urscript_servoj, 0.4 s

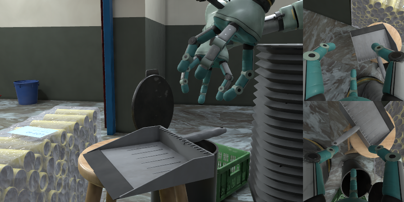R joints 72 9 -76 108 92 -98 154, 447 122 584, 20 41 -89, 86 -50 -4, 84, tips 0 -50 147, 43 25 147, -43 25 147. L joints 123 73 -123 137 89 -94 -124, 443 375 659, 52 19 -84, 69 -66 28, 99, tips 0 58 147, 50 -29 147, -50 -29 147. Torso joints 11. Camera 447 928 722, 17 -97 -19, -99 -17 0
servoj([1.2571, 0.1653, -1.3306, 1.8865, 1.6079, -1.7095, 2.6924]) # right
rq_move(104) # right
set_thumb([0.000, -0.050, 0.147]) # right
set_index([0.043, 0.025, 0.147]) # right
set_middle([-0.043, 0.025, 0.147]) # right
servoj([2.1422, 1.2704, -2.1512, 2.3982, 1.5596, -1.6410, -2.1578]) # left
rq_move(77) # left
set_thumb([0.000, 0.058, 0.147]) # left
set_index([0.050, -0.029, 0.147]) # left
set_middle([-0.050, -0.029, 0.147]) # left
set_torso([0.011])

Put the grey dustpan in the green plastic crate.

servoj([1.2380, -0.0678, -1.4521, 1.8110, 1.3781, -1.8701, 2.8272]) # right
set_index([0.044, 0.025, 0.147]) # right
set_middle([-0.044, 0.025, 0.147]) # right
servoj([2.2428, 1.5735, -2.1548, 2.4166, 1.6674, -1.8816, -2.1566]) # left
rq_move(76) # left
set_index([0.051, -0.029, 0.147]) # left
